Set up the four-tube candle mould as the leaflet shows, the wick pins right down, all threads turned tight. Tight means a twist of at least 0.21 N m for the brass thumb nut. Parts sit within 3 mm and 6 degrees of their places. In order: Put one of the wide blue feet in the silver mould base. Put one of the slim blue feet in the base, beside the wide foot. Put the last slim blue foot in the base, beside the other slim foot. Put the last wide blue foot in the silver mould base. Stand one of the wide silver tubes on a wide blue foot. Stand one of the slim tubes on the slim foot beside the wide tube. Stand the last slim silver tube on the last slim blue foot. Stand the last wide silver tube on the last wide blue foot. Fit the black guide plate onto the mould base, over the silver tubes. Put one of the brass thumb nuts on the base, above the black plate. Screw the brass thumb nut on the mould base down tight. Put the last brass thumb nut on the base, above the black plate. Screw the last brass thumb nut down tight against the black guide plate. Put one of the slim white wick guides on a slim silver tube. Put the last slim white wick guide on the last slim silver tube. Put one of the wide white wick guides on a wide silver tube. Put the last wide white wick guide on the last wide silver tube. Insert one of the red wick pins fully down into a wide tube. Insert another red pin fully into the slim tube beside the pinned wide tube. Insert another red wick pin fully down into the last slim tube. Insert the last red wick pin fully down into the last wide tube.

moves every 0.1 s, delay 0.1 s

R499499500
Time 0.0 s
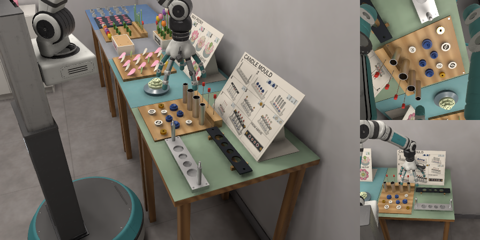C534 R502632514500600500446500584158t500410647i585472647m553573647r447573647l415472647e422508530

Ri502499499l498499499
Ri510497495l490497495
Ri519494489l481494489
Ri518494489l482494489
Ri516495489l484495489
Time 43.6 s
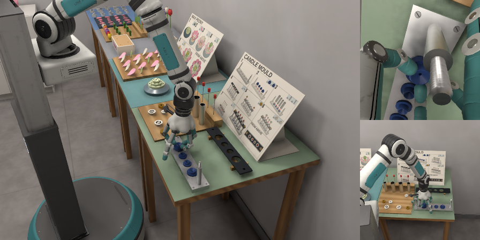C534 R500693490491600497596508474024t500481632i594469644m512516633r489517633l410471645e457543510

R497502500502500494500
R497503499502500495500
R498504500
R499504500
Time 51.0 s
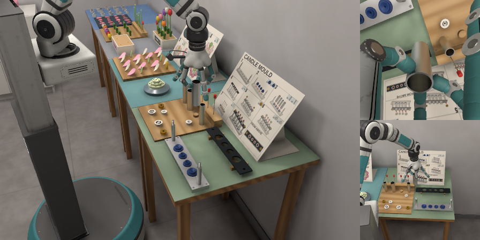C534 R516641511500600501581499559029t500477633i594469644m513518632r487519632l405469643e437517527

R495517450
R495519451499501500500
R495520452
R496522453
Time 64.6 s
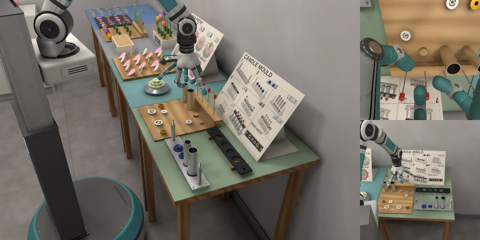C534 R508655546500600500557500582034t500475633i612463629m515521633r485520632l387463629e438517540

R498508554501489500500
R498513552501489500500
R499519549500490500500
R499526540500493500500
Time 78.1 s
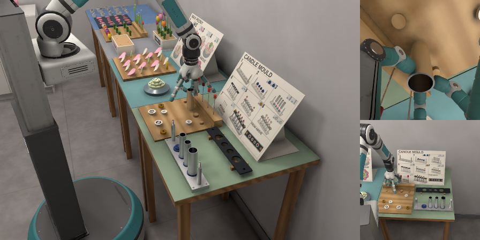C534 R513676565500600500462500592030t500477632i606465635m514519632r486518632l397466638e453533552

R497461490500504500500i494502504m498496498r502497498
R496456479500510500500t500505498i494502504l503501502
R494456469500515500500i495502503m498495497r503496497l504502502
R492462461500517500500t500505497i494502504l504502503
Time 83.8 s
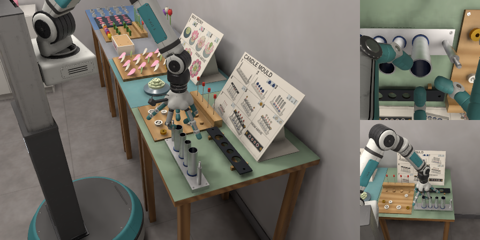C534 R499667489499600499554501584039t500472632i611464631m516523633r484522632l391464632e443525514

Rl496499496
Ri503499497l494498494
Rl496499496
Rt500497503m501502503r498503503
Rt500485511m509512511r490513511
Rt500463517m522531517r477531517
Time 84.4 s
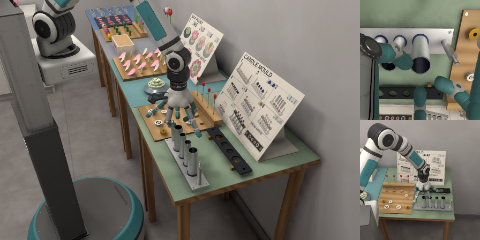C534 R499666489499600499554501584040t500472633i612464630m517523633r484522633l391465632e441524514

Rt500448512m532543512r468543512
Rt500457504m528539503r472539504
Rt500471497
hold
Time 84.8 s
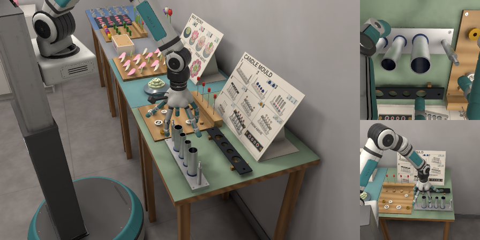C534 R499666489499600499554501584139t500423649i612464630m545562650r454562649l391465633e441524514

Ri501500499
hold
R500498500t500508500m498497500r502498500
R502495500t500512500m496494500r504495499
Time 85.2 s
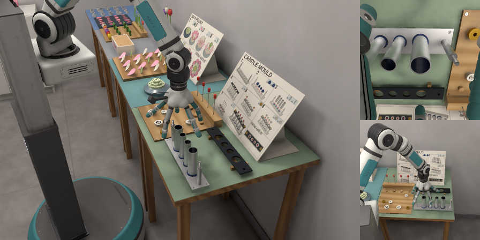C534 R499666489499600499554501584158t500410646i612464630m552572647r447572647l391465633e441524514

R506494501t500512500m494492500r506492499
R510494501t500509500m494491500r506492500
R515496500t500506500m494491500r506492500
R519498500t500505500m494491500r506491500
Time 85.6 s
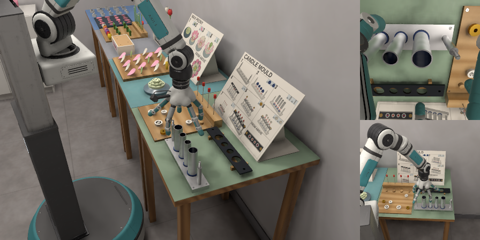C534 R502664489499600499554501584141t500423647i611464631m546564647r453564647l391465633e442524515

R522499501t500505500m493491500r506491500
R525500501t500505500m493491500r506491500
R524502501500503499500t500506500m493491500r506491500
R520503501500507499500t500507500m493491500r507491500
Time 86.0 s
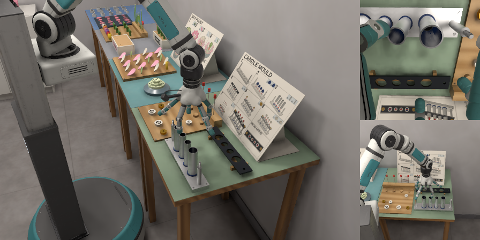C534 R512664489499600499555501584120t500430647i611464631m539553647r460555647l391465633e446528515

R516502500500510499500t500508500m493491500r507491500
R515502500500511500500t500508500m493490500r507491500
R515503501500510500500t500508500m493490500r507490500
R515504501500510499500t500508500m497496500r503495500
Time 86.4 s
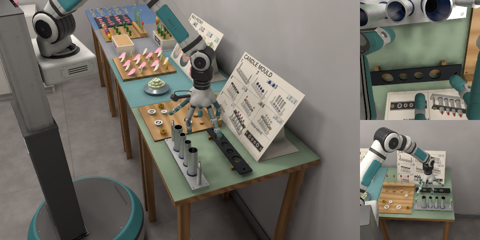C534 R520665489499600500565501576096t500439647i611464631m531543647r468544647l391465633e451533514

R515504500500510499500t500508500m497496500r503496500
R515504500500510499500t500509500r502497500
R515505501500510499500t500501500m499499500r501499500
R515506501500510499500t500504499i501500499m497496499r503496499l497499497
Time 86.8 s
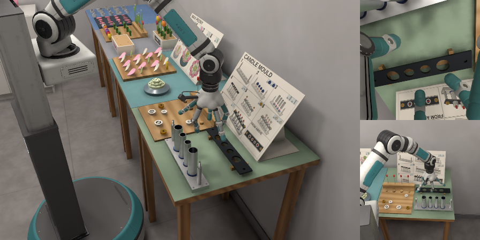C534 R528668489499600500576501565080t500449647i611464631m527537647r472538647l391465633e455538514

R514507500500510500500t500502500i502499498m500499500r501499500l496498496
R514507500500510500500t500505500r501499500
R514507501500510499500t500501500i502499498
R513508501500510499500t500504499i500500499m498498499r502497499l498499498
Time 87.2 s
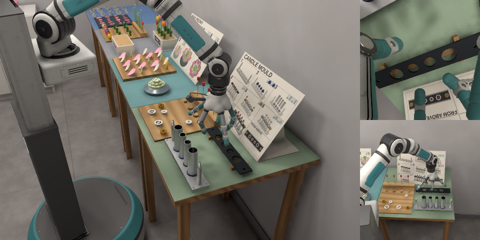C534 R535671489499600500585501553074t500452647i612464630m526535647r474536647l390464632e459545514

R512509501500510499500t500502500i501500499m500501500r500499500l497499497
R513510500500510499500r500501500
R513513500500508499500r499501500
R514517501500504500500i503499497
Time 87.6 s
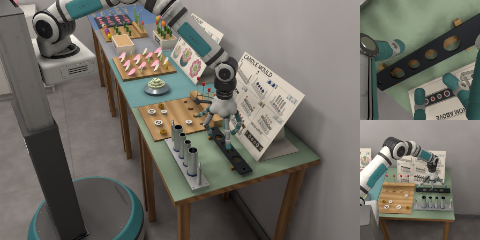C534 R541676490500600500592500539072t500455646i611464631m525535647r474535646l389464631e463552514

R513519501
R510519500
R506517500500500499500
R503515501
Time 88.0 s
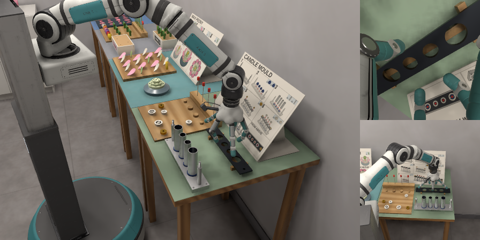C534 R547684490499600500593501536073t500455647i611464631m526536647r474536646l389464631e467563513

R501512501
R500508500
R499505500
hold
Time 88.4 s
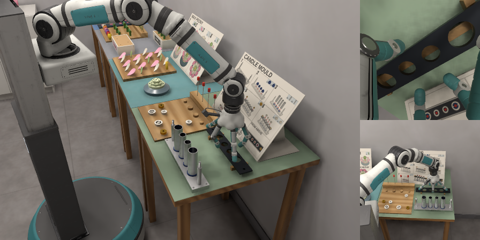C534 R548690490500600500593500536073t500455647i611464631m526536647r474536646l389464631e468568513

hold
hold
R498505500t500504500i502499498m498497500r502498500l498500498
R498511500t500505500m497495500r503497500
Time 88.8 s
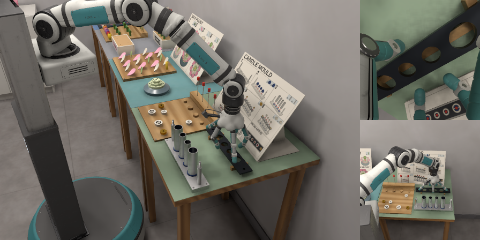C534 R548691490500600500593500536073t500455647i611464631m526536647r474536646l389464631e468568513

R499512500t500505500r503497500
R499509500t500505500m497496500r503496500
Rt500505500m497496500r502496500
Rt500505500m497496500r502496500
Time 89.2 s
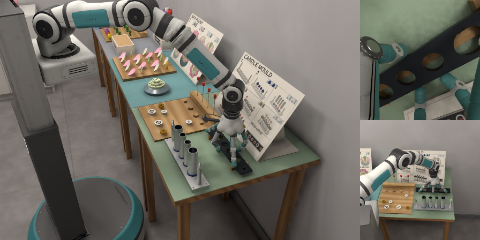C534 R548696490500600500593500536061t500462647i613463629m522531647r477532646l390465632e469572513

Rt500505500m497496500r502496500
Rt500501500m500499500r503497500
Rt500504498m498496498r502498499
Rt500510496i497501502m494491496r505494497l500499500
Rt500516493i494502505m491487494r507489495l503501502
Rt500517493i492503507m491487494r507489495l506502505
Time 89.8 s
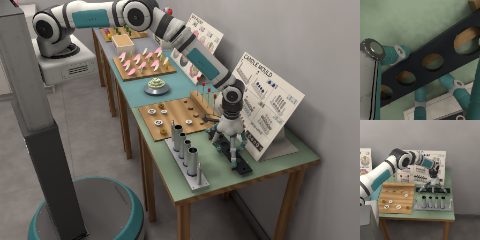C534 R548696490500600500593500536055t500465646i612463630m521529647r479529646l390465632e469572513

Ri494502505r506489496l507502505
R499497500i496501503m493487495l506502505
R498491500l506502504
R495483499i498501502m494486495l506502504
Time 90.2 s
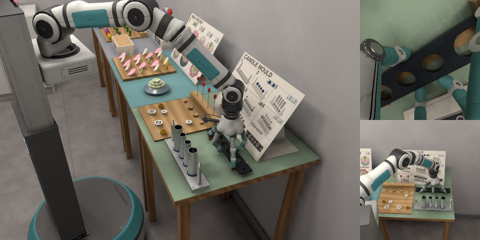C534 R548696490500600500593500536053t500466646i602467638m519529646r480529646l396466637e469572513

R488473495499500502500
R479466492498500504500r505488496l506502504
R470463488498500505500l506503504
R464463486498501506500
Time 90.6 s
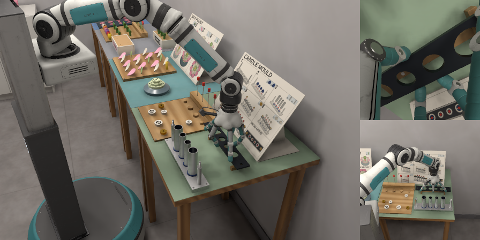C534 R543686488497600499593503536053t500466646i601466639m519529646r480529646l399467639e467562513

R461465484498501507500i498502501m495485495l506503504
R459468483498500507500
R457472482497500507500i497502502
R456475483497500506500i494503504
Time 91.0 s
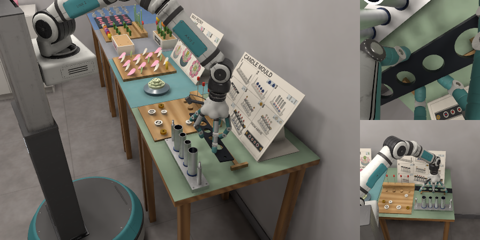C534 R527672481489599496593512535053t500466646i601466639m519529646r480528646l402467641e459546511

R460482485498500505500
R466490487499500504500
R477500491
R487506495
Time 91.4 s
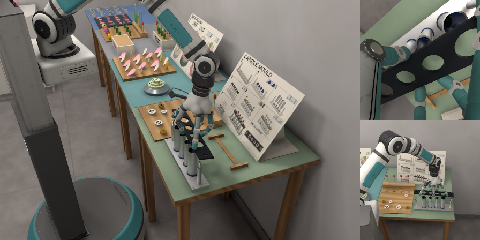C534 R510664474482598493592519534053t500466646i598467640m519529646r480528646l403468641e451536509

R494505498i496503503m496484495r505488495
hold
hold
Ri497502502m497484495
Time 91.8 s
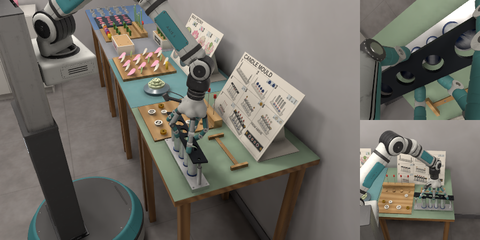C534 R507667473481598493592520534053t500466646i598467641m519529646r480528646l403468641e450536508

R499499501499499500500
R500501501497498500500
R500503502496496500500
R499503502497497499500
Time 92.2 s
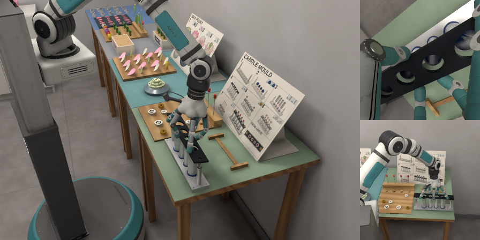C534 R507667473481598490591521536053t500466646i597467641m519529646r480528646l403468641e451536509

R499503501
R499502500
Rm498483495r505487495
R498499500
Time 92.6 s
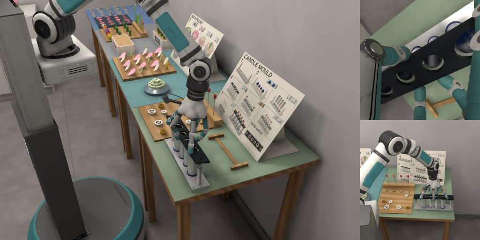C534 R507669473482598488590521537053t500466646i597466641m519529646r480528646l403468641e451536509

R497499500
R496499500
R497499500
R497500500500500498500
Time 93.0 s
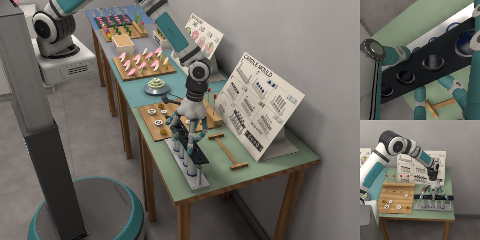C534 R506669473482598488590521537053t500466646i597466641m520529646r480528646l403468641e451536509

R497500499501500496500
R497499500503500493500
R498498500504500490500
R498498500504500489500
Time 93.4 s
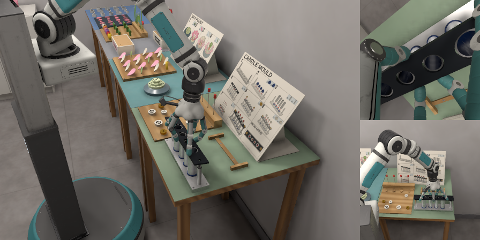C534 R506670473490599490592513538053t500466646i597466641m520529646r480528646l403468641e449534509

R498499500504500490500m499483495
R498500500
R499501500501500498500
R499503501
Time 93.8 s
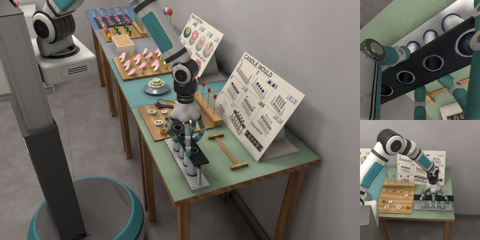C534 R506670473501600495593501538053t500466646i597466641m520528647r480528646l403468641e446531507

R498505501
R499507500
R499508500
R498507500
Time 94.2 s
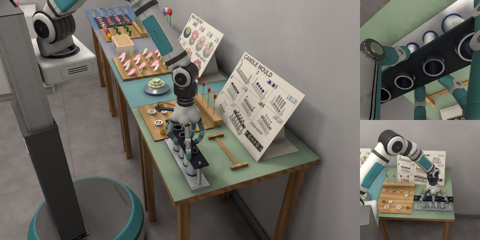C534 R506674473501600495593501538053t500466646i597466641m520528647r480528646l403468642e447533506

R499505500
R499503501
R499502501
hold
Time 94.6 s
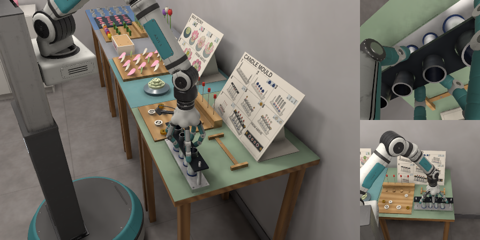C534 R506676473501600495593501538053t500466646i597466641m520528647r480528646l403468642e448535505

Rr504487495
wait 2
R498500500t500508497i499502501m498492498r502494498l502501501
Rt500501500i500500501m500499500r501500500l500501500
Rt500499500m501500500r500501500l500500501
Rm501500500r500501500
Rt500499500i497501502m501500500r499500500
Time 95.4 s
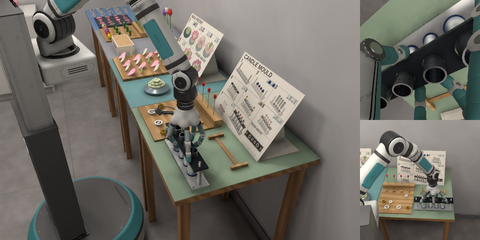C534 R506676473501600495593501538055t500464647i598465641m520530647r480529646l403468641e448535505

Ri496502502m502500500r499500500l500500499
Rt500495500i502500499m504504500r497504500l501500500
Rt500495500i513498490m506504500r496505500l492498494
Ri513499491m506504500r496505500l490497492
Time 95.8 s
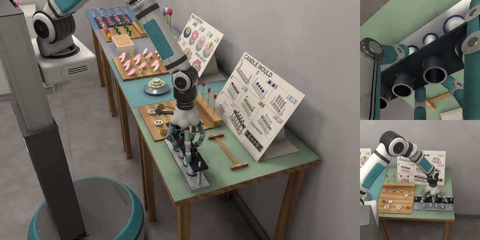C534 R506676473501600495592501538059t500463647i594466643m521532647r478530647l403468641e448535505

Ri515498489m502502500r498502500l488497491
Ri509498493m500500499l490497492
Ri506498495m499499500
R499496501i504499496m499499500
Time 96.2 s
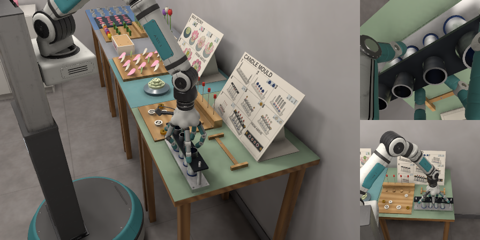C534 R506677473501600495593501538069t500458647i607465634m526535647r475535647l391464632e448535505

R499491501i504499496
R499485501
R499480500
R499478500
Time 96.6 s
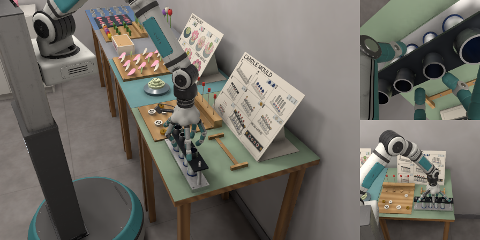C534 R506673473501600495593501538068t500458647i612464630m525534647r475535647l388463630e447533506

R499481501
R499486501
hold
hold
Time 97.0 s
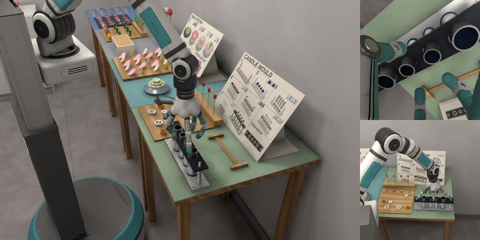C534 R506666473501600495593501538068t500458647i613463629m525534647r475535647l388463630e444529508

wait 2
Rt500499500
Rt500493502i496501503m504506502r496505502l503501503
Rt500479504i488504510m513518504r487518504l512504509
Rt500464503i479507515m522531502r478530502l521507514
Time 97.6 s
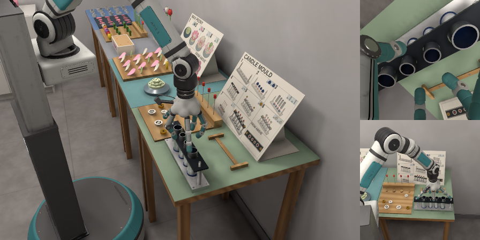C534 R506666473501600495593501538070t500457647i612464630m525535647r474535647l388463630e444528508

Rt500459498i477508514m524533498r476533498l523508514
Rt500472496i482506510l517506509
Rt500485496
Rl504501502
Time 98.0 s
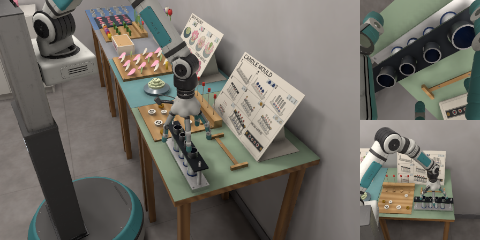C534 R506666473501600495593501538154t500415648i589471645m550568649r450569648l411471645e444529508

hold
hold
R499495500t500505500i498500500m500499500r501499500l502501500
R498492500t500509500i495501500m497496500r503496500l505502500
